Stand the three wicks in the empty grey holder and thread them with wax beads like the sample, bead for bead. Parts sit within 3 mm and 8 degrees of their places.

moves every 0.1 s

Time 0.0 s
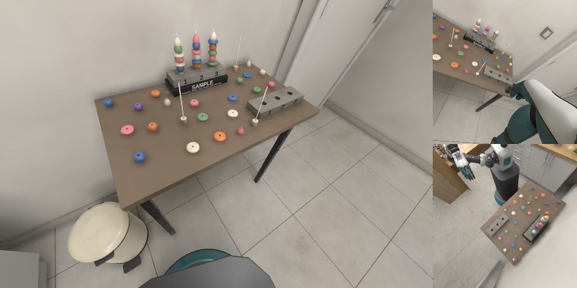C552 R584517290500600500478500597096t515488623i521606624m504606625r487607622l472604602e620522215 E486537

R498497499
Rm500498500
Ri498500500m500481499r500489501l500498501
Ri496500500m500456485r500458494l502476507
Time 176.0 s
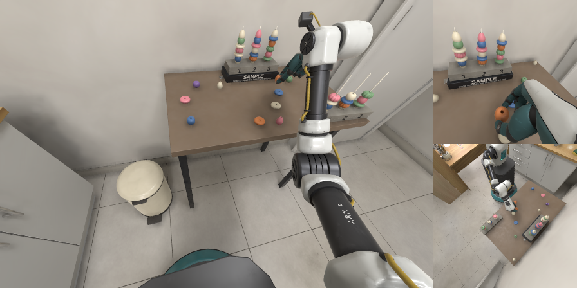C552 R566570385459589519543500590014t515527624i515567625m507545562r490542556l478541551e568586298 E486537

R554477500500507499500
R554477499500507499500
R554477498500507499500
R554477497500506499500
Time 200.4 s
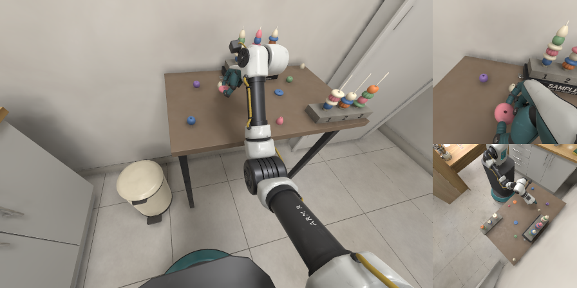C552 R515586385453588499496499600021t517521607i517571608m506544566r490541559l479541553e539593298 E486537

R556476496499513499500
R554475495500513499500
R555474495500513499500
R554474495500513499500
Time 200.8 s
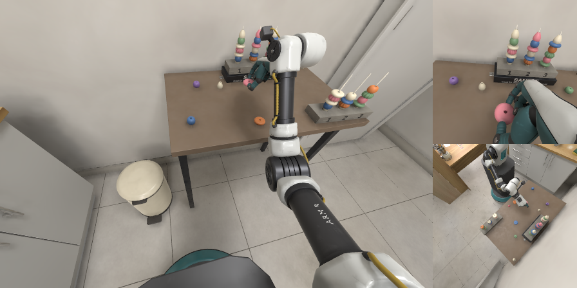C552 R537577384454589507514500599021t517521607i517571608m506544566r490541559l479541553e553591299 E486537

R553474494500512499500
R553474493500512499500
R553475493500513499500
R554474493500513499500
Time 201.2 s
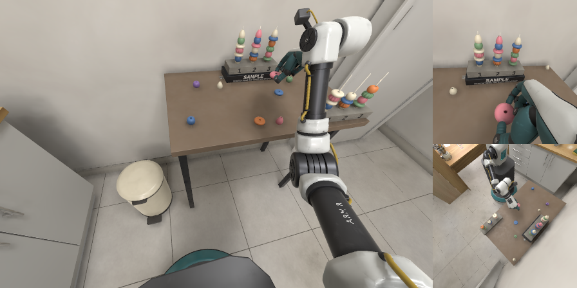C552 R558568382457589514531500595021t517521607i517571608m506544566r490541559l479541553e568585298 E486537

R554474492500513499500
R554475490500513500500
R554477490500513500500
R555477489500513500500
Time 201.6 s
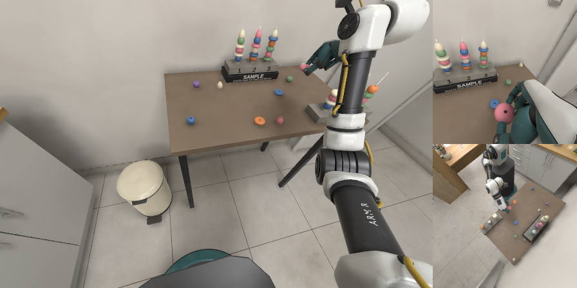C552 R577560379460589521546500589021t517521607i517571608m506544566r490541559l479541553e581578295 E486537

R554479489500513500500
R555482488500514500500
R556484488501514500500
R556487487501514500500
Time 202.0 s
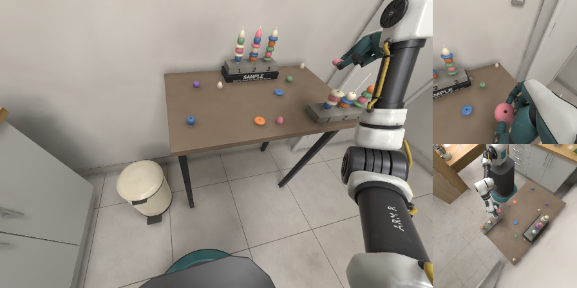C552 R602552375465589529563500578021t517521607i517571608m506544566r490541559l479541553e592571291 E486537

R556492487501514500500
R555497487500513500500
R550502488500512500500
R542504490501510500500
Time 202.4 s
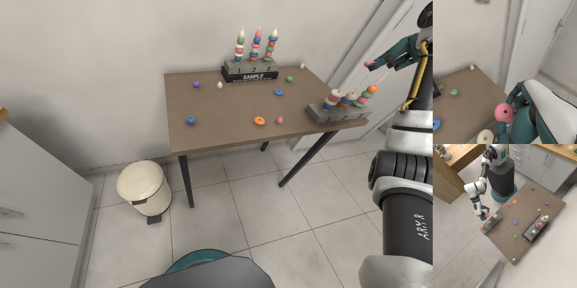C552 R624551371469589535576500565021t517521607i517571608m506544566r490541559l479541553e601567285 E486537

R531505492501507500500
R519504494500504500500
R509502496
R503500498500501499500
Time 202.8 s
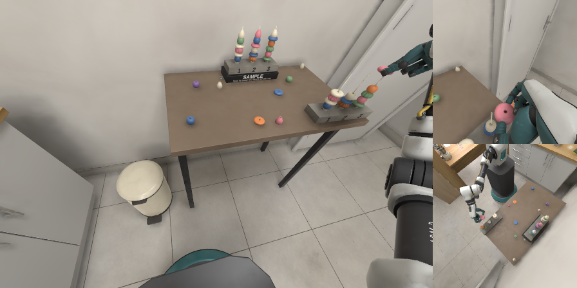C552 R634553369472588537580500560021t517521607i517571608m506544566r490541559l479541553e605566280 E486537

hold
hold
R499498498
hold
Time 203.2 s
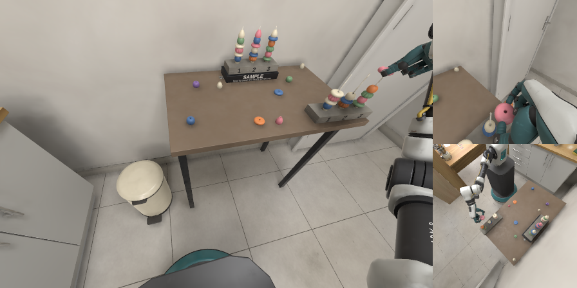C552 R634553369473589537580500560021t517521607i517571608m506544566r490541559l479541553e605566280 E486537

R499498499
R495498504
R490499510
R487501513
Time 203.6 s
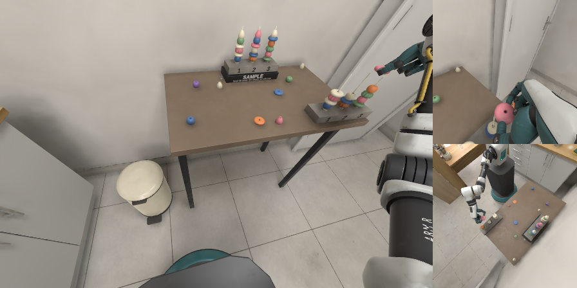C552 R632554372472588538580500560021t517521607i517571608m506544566r490541559l479541553e602566283 E486537

R488502511
R492505506
R496507502
R499509499
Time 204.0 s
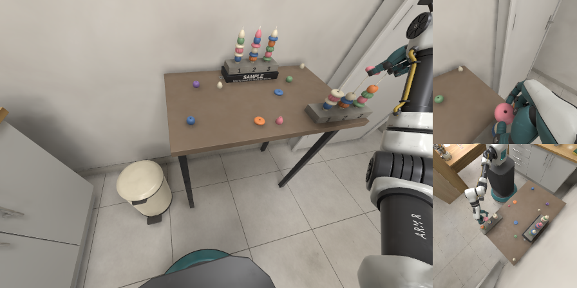C552 R630556374473589537580500560021t517521607i517571608m506544566r490541559l479541553e599568286 E486537

R499509498
R499515498
R499522499
R500530499
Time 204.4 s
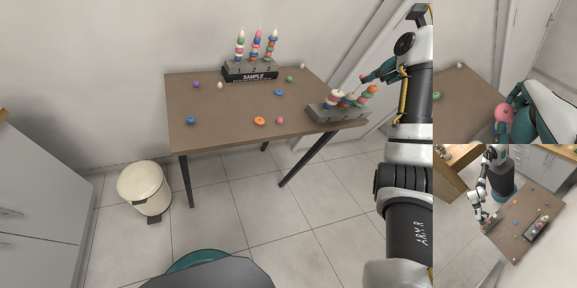C552 R630564374473589537580500560021t517521607i517571608m506544566r490541559l479541553e603571281 E486537

R499532498501500501500
R499527498
R499519498
R499510499500500500500m500500501
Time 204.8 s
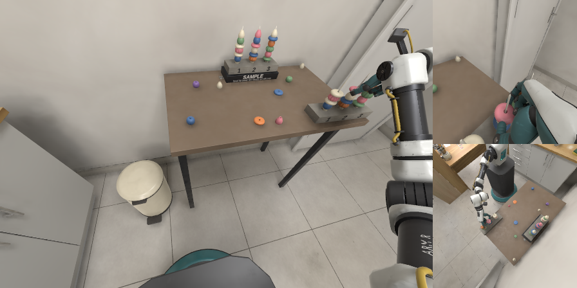C552 R630575374472588538580500559021t517521607i517571608m506544566r490541559l479541553e608574273 E486537

R499504498
hold
hold
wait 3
Rt500501499i501498499
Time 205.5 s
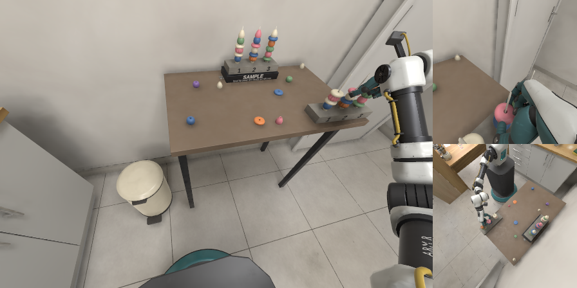C552 R630576374472588538580500559021t517521607i517571608m506544567r490541559l479541553e609575272 E486537

Rt499500500i500499500
Rt500498500i500502500
Rt498496500i499504500
Rt499493501i499508499m500500502r500500502l500500502
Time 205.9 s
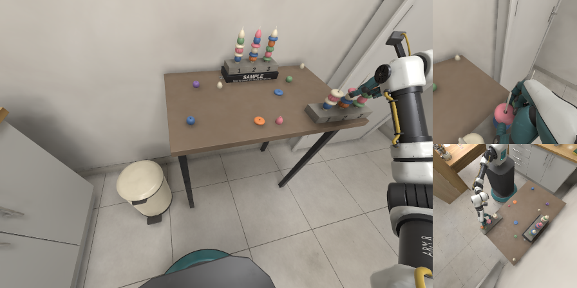C552 R630576374472588538580500559026t516518607i516574608m506544567r490541559l479541553e609575272 E486537

Rt499496501i499506500m500500504r500499504l500498503
Ri500503500m500500505r500499504
Rt501500500m500500505r500500504l500499503
R499493499r500500502
